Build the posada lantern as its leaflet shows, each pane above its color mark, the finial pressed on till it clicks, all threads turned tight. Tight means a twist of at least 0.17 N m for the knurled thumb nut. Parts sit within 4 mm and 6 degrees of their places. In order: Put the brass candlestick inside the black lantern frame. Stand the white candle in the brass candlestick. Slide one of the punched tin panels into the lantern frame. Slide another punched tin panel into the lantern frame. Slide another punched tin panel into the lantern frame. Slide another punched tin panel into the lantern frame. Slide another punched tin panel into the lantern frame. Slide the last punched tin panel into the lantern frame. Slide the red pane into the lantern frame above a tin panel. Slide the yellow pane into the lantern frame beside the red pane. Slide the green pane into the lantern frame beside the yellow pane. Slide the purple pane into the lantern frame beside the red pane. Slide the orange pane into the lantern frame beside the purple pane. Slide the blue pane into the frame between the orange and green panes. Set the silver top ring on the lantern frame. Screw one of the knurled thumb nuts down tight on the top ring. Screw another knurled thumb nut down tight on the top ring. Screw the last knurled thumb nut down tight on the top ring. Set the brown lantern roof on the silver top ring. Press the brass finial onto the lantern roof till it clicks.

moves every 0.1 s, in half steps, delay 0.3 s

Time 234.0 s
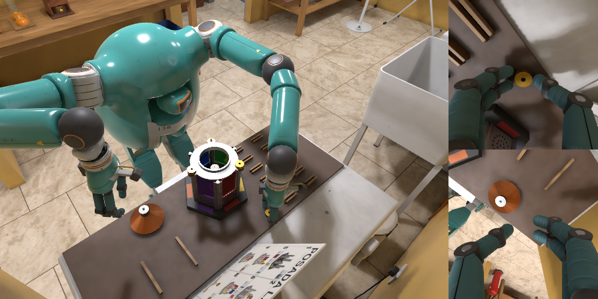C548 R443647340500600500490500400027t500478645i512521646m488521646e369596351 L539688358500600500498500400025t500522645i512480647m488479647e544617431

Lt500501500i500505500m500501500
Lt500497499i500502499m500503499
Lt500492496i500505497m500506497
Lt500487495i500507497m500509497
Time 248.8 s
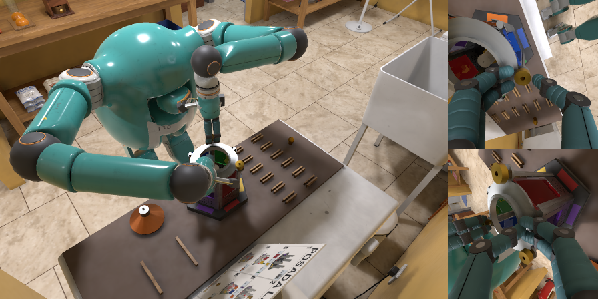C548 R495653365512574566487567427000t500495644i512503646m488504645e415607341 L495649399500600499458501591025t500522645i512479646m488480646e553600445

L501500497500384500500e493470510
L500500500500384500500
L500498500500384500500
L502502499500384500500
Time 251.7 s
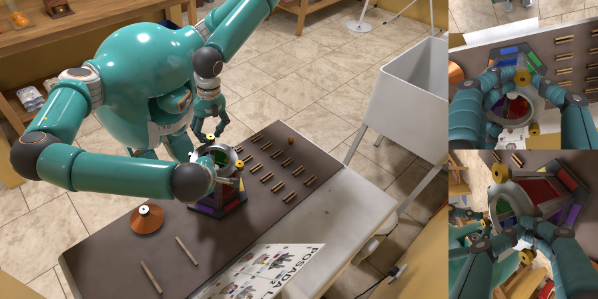C548 R495653365512574566487567427000t500495644i512503646m488504645e415607341 L495649399500600499591501542019t500518646i512482646m488483646e537567456

L502502499500568500500t500488497i500506498m500505498
L501502497500598500500t500491497i500505498m500504498
L499500498502612499500t500492497i500505498m500505498e521530488
L497500499502616499500t500491496i500506498m500507497
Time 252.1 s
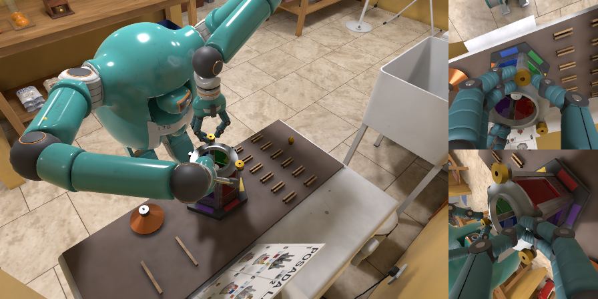C548 R495653365512574566487567427000t500495644i512503646m488504645e415607341 L495649398500600499598500521016t500517645i512483646m488485647e540570455

L497500499500616500500t500490496i500507498m500508497
Rt500505498 L499500498501616502500t500488495i500508497m500508497e517530490
L500500500500616500500m500509497
L498500501500616500500t500488495
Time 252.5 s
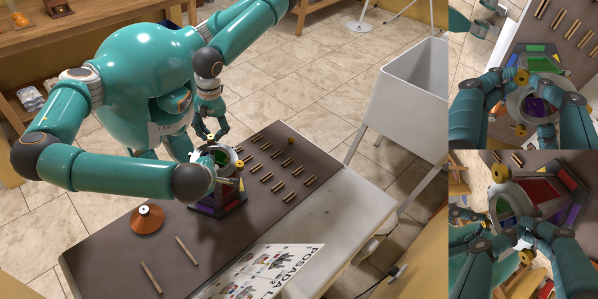C548 R495653365512574566487567427000t500495645i512503646m488504645e415607341 L495649398500600499581499442014t500516645i512484646m488485646e544577453

L498500501500614500500
L500500500500614500500e511526491
L500500500500616500500
L500500500500616500500
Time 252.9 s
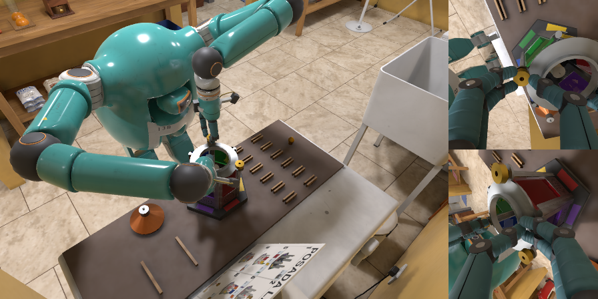C548 R495653365512574566487567427000t500495644i512503646m488504645e415607341 L495649398500600499509499400014t500516645i512484646m488486646e548584450

L500500500500616500500
L500500500500616500500e507524490
L500500500500616500500
L500500500500614500500
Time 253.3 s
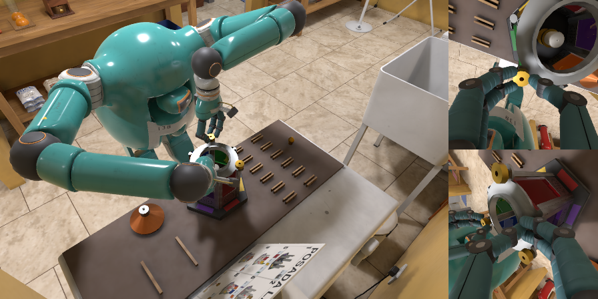C548 R495653365512574566487567427000t500495644i512503646m488504645e415607341 L495649398500600499431499428014t500516645i512484646m488485646e550590448

L502500499500616500500
L501500497500616500500e503520492
L501500497500616500500
L501498497500614500500
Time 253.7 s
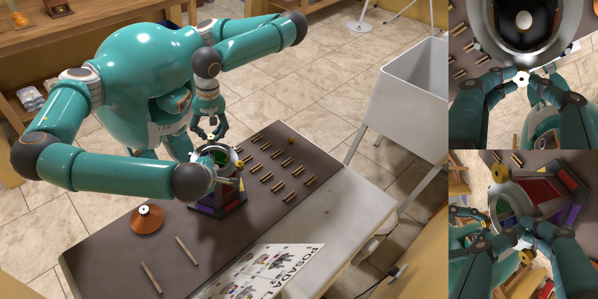C548 R495653365512574566487567427000t500495644i512503646m488504645e415607341 L495649399500600499400500505014t500516645i512484646m488485646e552596446

L501500497500614500500
L501500497500616500500e504522494
R498510501 L501500497498616501500
L498500496500616500500
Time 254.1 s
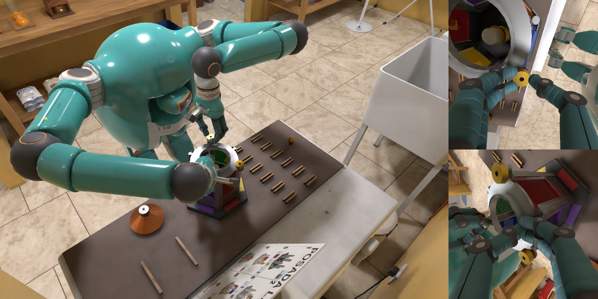C548 R495653365512574566487567427000t500495644i512503646m488504645e415607341 L495650399500600500439500579014t500516645i512484646m488485646e553601445

L498500496500616500500
L498498496500608500500e499516494
L498498496500568500500
L498500496500524500500
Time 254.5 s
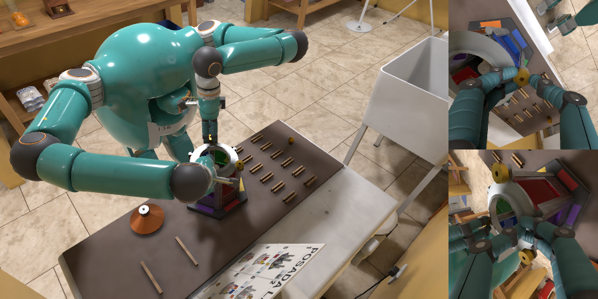C548 R495653365512574566487567427000t500495644i512503646m488504645e415607341 L495650399500600499520501598014t500516645i512485646m488486646e553607443

hold
L497498499
Lt500491496i500506498m500506497
Lt500497499i500502499m500502499
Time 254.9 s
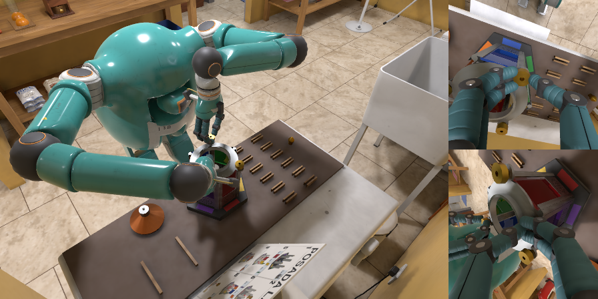C548 R495653365513574566487567427000t500495644i512503646m488504645e415607341 L495650399500600499557501582014t500516645i512484646m488486646e553608443

L499498498500494500500t500501500i500499500m500499500
L499498498500482500500t500502500i500498500m500498500
L497498499500464500500t500503500i500496500m500497500
L498498501500430500500t500503500i500496500m500496500
L500498500500400500500i500497500
L500498500500388500500i500499500e500474509
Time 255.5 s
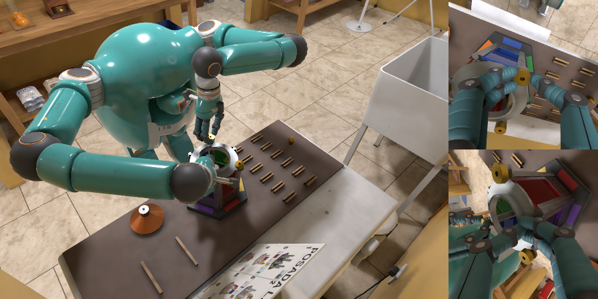C548 R495653365513574566487567427000t500495644i512503646m488504645e415607341 L495649399500600499549501587018t500519646i512483646m488484646e553607443

Rt500504498 L499498498500384500500m500498500
L499500498498384501500t500501500i500499501m500498500
L500500500498384501500e499472512
L500500500501384502500
